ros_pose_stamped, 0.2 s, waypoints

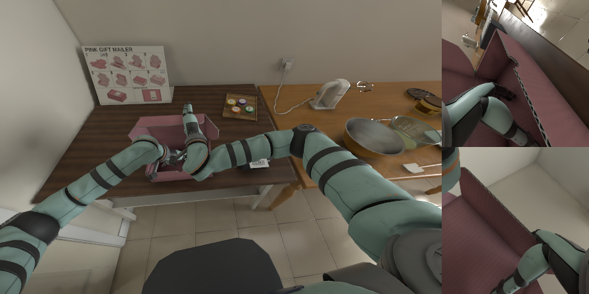R 565 11 216, 83 3 -55, 55 1 83, 81, tips 13 -11 103, 18 89 104, 3 89 105. L 520 101 23, 26 24 -93, -28 95 17, 81, tips 13 11 103, 17 -85 105, 3 -90 105. Base. Head -11 43. Camera 153 -16 579, 59 -14 -79, -19 -98 3
right_pose: {position: {x: 0.5653, y: 0.0107, z: 0.2159}, orientation: {x: 0.615, y: 0.631, z: 0.340, w: 0.329}}
right_gripper: {position: 0.0806}
right_thumb: {thumb_x: 0.0126, thumb_y: -0.0107, thumb_z: 0.1031}
right_index: {index_x: 0.0177, index_y: 0.0887, index_z: 0.1044}
right_middle: {middle_x: 0.0033, middle_y: 0.0893, middle_z: 0.1051}
left_pose: {position: {x: 0.5204, y: 0.1010, z: 0.0230}, orientation: {x: -0.127, y: 0.975, z: 0.105, w: 0.147}}
left_gripper: {position: 0.0806}
left_thumb: {thumb_x: 0.0128, thumb_y: 0.0105, thumb_z: 0.1032}
left_index: {index_x: 0.0175, index_y: -0.0848, index_z: 0.1051}
left_middle: {middle_x: 0.0033, middle_y: -0.0900, middle_z: 0.1048}
base: {forward: 0.0000, left: 0.0000, turn_left: 0.000}
head: {pan: -0.190, tilt: 0.758}

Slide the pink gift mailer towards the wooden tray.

right_pose: {position: {x: 0.5697, y: 0.0115, z: 0.2031}, orientation: {x: 0.586, y: 0.602, z: 0.390, w: 0.376}}
right_thumb: {thumb_x: 0.0124, thumb_y: -0.0106, thumb_z: 0.1032}
right_index: {index_x: 0.0176, index_y: 0.0889, index_z: 0.1045}
right_middle: {middle_x: 0.0033, middle_y: 0.0890, middle_z: 0.1051}
left_pose: {position: {x: 0.5198, y: 0.1052, z: 0.0129}, orientation: {x: -0.121, y: 0.975, z: 0.124, w: 0.141}}
left_gripper: {position: 0.0704}
left_thumb: {thumb_x: 0.0127, thumb_y: 0.0104, thumb_z: 0.1034}
left_index: {index_x: 0.0219, index_y: -0.0742, index_z: 0.1076}
left_middle: {middle_x: 0.0033, middle_y: -0.0903, middle_z: 0.1050}
head: {pan: -0.188, tilt: 0.758}
